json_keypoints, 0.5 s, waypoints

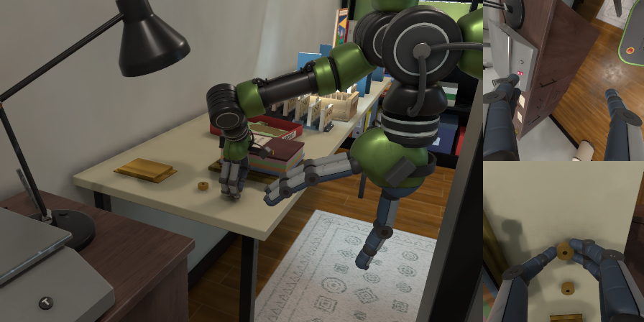R 375 -243 823, 0 0 -100, 36 93 1, 18, tips 0 -18 145, 12 17 146, -12 18 146. L 233 219 1014, 59 -1 -81, -81 0 -59, 126, tips 0 75 145, 12 -74 147, -12 -74 147. Base. Camera 306 674 1286, 6 -92 -39, -100 -8 3
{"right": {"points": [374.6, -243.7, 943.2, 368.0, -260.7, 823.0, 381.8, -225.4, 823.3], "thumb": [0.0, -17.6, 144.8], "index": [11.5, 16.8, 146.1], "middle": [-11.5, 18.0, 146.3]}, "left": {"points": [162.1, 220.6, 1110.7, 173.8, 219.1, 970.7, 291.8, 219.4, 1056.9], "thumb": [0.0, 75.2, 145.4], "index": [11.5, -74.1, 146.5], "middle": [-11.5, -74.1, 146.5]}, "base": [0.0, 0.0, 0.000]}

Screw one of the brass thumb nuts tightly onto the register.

{"right": {"points": [351.0, -274.7, 1026.6, 347.3, -284.9, 906.5, 355.8, -263.3, 906.6], "thumb": [0.0, -8.1, 141.3], "index": [11.5, 9.3, 143.6], "middle": [-11.5, 9.5, 143.8]}, "left": {"points": [161.4, 219.8, 1110.7, 173.9, 219.6, 970.8, 291.5, 219.1, 1057.5]}, "base": [0.1, -0.7, 0.000]}
